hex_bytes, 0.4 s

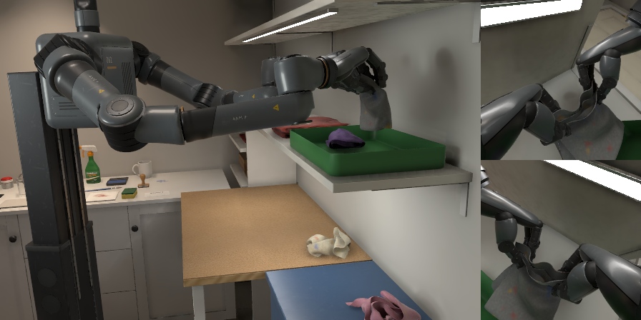R 293 59 992, 73 58 36, 53 -81 25, 1, tips 16 31 125, 24 48 124, 6 48 125, -12 46 120. L 288 63 1083, 75 59 -28, -55 80 22, 0, tips 19 -30 124, 24 -47 124, 6 -47 124, -12 -43 119. Base. Camera 1463, -1 22 98, 100 4 0

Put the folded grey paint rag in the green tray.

6C08719208528627A0FF87F97F78068008008008008008008008008008127529727B47927BAFF9800800800800800800800800800800800800800800800
